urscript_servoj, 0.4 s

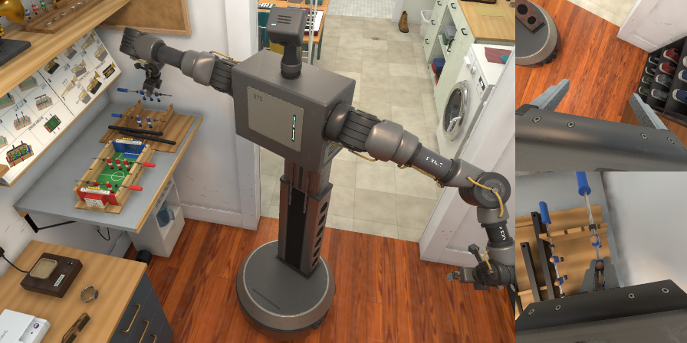R joints 121 68 96 87 47 -13 -6, 14 -864 1100, 3 -45 -89, -88 -43 19, 11. L joints -56 66 14 60 -69 -1 -99, -67 710 902, -41 -17 -90, -54 84 9, 110. Torso joints 940. Base. Camera 893 562 2074, -55 -46 -70, -63 78 -2
servoj([2.1180, 1.1873, 1.6722, 1.5139, 0.8185, -0.2213, -0.1125]) # right
rq_move(229) # right
servoj([-0.9798, 1.1495, 0.2440, 1.0410, -1.2054, -0.0115, -1.7342]) # left
rq_move(0) # left
set_torso([0.940])
set_base([0.000, 0.000, 0.0000])

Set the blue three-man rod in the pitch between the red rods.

servoj([2.1082, 0.9696, 1.7518, 1.7553, 0.7959, -0.2644, -0.1109]) # right
rq_move(255) # right
servoj([-0.9781, 1.1490, 0.2422, 1.0386, -1.2049, -0.0106, -1.7360]) # left
